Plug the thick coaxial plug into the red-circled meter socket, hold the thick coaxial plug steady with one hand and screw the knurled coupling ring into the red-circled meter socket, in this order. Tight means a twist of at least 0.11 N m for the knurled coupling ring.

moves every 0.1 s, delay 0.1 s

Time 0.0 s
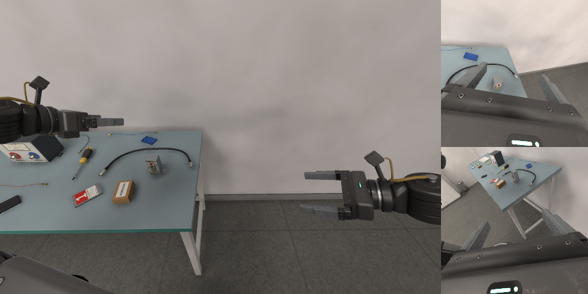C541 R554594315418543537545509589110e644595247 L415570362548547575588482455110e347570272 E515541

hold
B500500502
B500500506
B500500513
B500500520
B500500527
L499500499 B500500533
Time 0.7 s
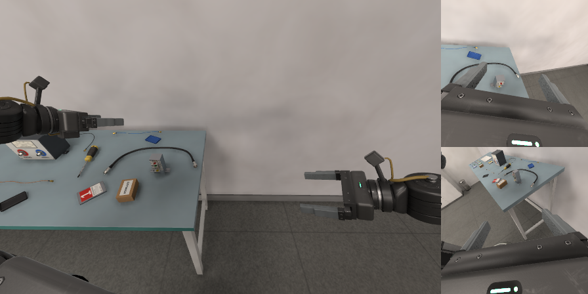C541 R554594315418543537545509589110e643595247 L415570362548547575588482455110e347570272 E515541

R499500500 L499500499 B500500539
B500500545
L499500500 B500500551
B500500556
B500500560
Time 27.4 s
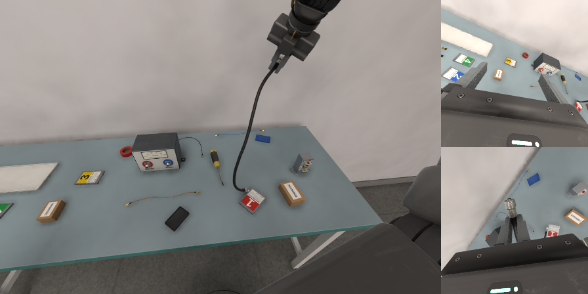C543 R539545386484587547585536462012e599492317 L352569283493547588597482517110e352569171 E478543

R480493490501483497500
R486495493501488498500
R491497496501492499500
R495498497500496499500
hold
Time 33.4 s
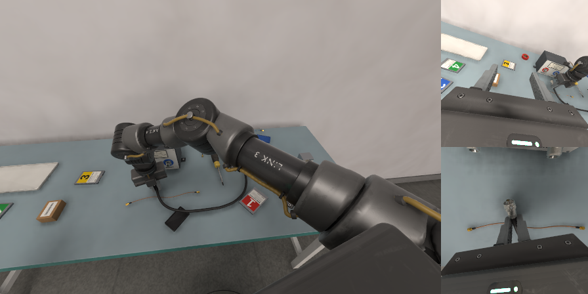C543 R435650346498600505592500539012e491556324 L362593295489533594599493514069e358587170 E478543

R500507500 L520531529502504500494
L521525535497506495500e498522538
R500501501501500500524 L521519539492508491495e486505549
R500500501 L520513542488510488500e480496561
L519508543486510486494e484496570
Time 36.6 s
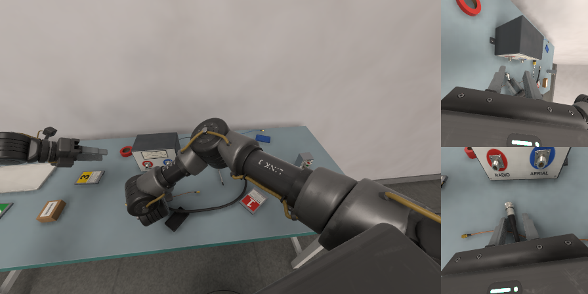C543 R434652347469564570591500541033e497570328 L394611357562561549573432494038e363574264 E478543

hold
hold
hold
hold
hold
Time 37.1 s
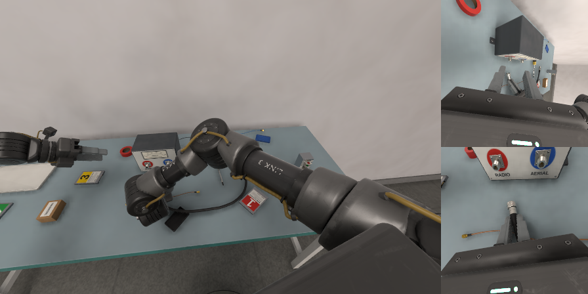C543 R434652347469564570591500541012e497570328 L394611357562561549573432494038e363574264 E478543

hold
R500497500
R500493500
R499488500500500501500 L502502501500500499500
R497484500499502504500 L505506501499500498500e500499501
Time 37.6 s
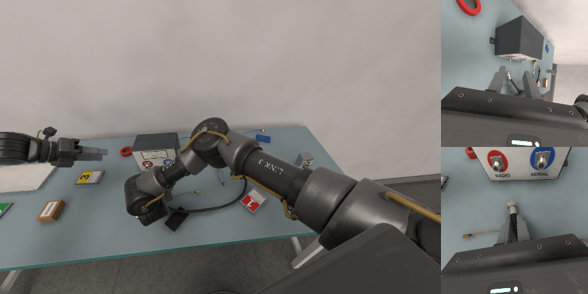C543 R434651347469564570591500541012e497570328 L394611357562561549573432494038e363574264 E478543

R494484501498504508500 L509512503498501496500e503499504
R491486503497507511500 L512516504497501495500
R488490504496509515500 L515521505495501493500
R485493504495511518500 L517524506495501492500
R484495504495512519500 L518526506494501491500
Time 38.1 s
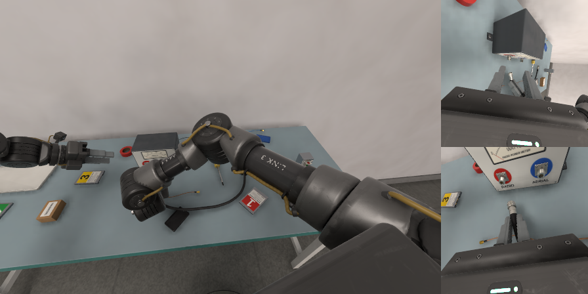C543 R430644348466562570593515533012e498568330 L398617359566559546568427496038e365575267 E478543

R484495504495512519500 L519527506494502491500
R485495506496510518500 L519525507494502491500
R488497508496508515500 L518525507495501492500e528499526
R491498512497506511500 L517523506495501493500e528499524
R494498513498504507500 L514520505496501494500e527500521
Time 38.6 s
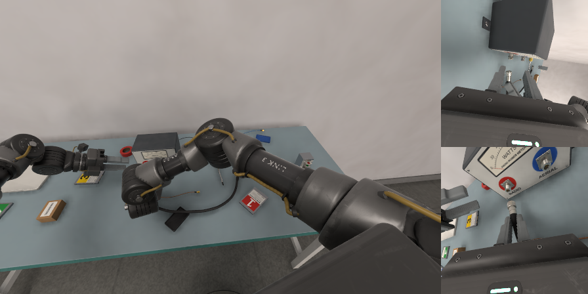C543 R423642351461557572589544514012e499571330 L407630362576552539556417502038e378576279 E478543

R496498511499502504500 L509514504497501495500e523501517
R498498508 L505509502498500497500e514502509
L503504501
hold
hold
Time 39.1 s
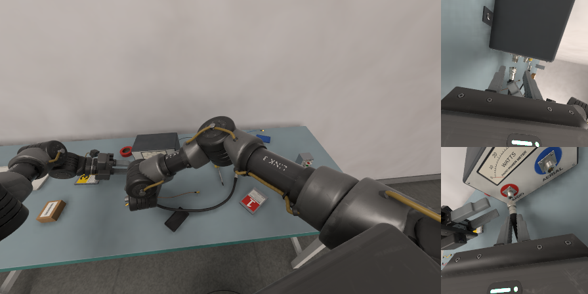C543 R421642355460556572586550510012e500571331 L411636364580548535549413505038e387577285 E478543

hold
hold
R500501501502501500500
R499502503504503501500
R499502504505504501500
R499501505504503501500
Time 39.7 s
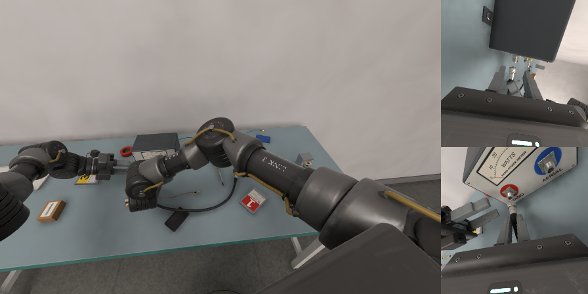C543 R421642356461554574586550510012e499572330 L411636364580548535550413506038e387577286 E478543

R499500506503502500500
R500500506
R500500505
R500500505
R499500504
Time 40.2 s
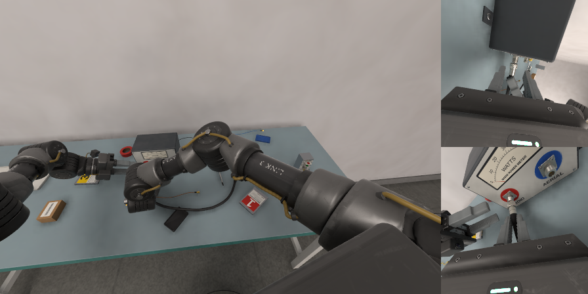C543 R420643359463551578586550509012e498573328 L411636364580548535550413506038e387577286 E478543

R500500505
R500500506
R500500507
R500500508
R500500510
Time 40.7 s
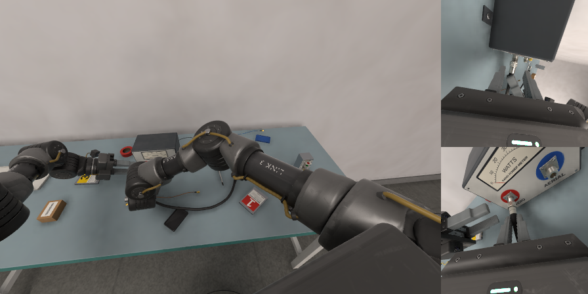C543 R420643360462551577586550509012e498572329 L411636364580548535550413505038e387577286 E478543

R500500510
R500500512
R500500511
R500500510
hold
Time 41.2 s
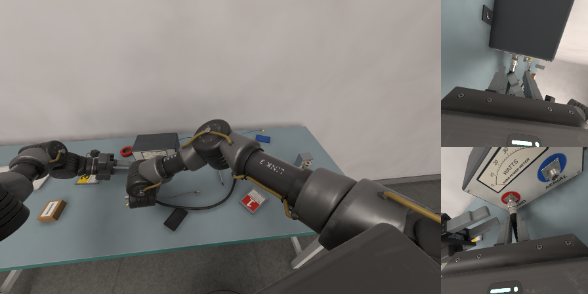C543 R420643362462551577586550509012e498572330 L411636364580548535550413505038e387577286 E478543

hold
R501501508 L503504504500500498496
R501501507 L507507506500500497492
R501501505 L514512510500500495500
R501501504 L518514512500500493493
